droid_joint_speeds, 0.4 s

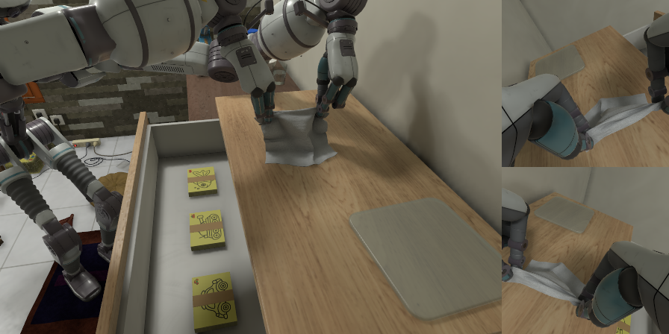R joints 144 1 -90 78 73 -97 120, 806 231 1039, 8 25 -96, 76 -65 -11, 0, tips 21 47 154, 25 64 155, 9 56 79. L joints 116 37 -38 62 78 -99 -18, 902 337 1038, -19 -5 -98, -75 65 11, 0, tips 20 -48 153, 25 -65 155, 9 -56 79. Torso joints 271. Camera 1126 -306 1377, -44 65 -62, 83 56 1

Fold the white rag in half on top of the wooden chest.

[-0.08, -0.05, 0.06, 0.10, 0.03, -0.02, 0.17, 1.00, 0.000, 0.000, 0.000, 0.000, 0.000, 0.000, 0.000, 0.000, 0.000, -0.14, 0.16, 0.03, 0.22, 0.04, -0.08, 0.04, 1.00, 0.000, 0.000, 0.000, 0.000, 0.000, 0.000, 0.000, 0.000, 0.000, 0.000]
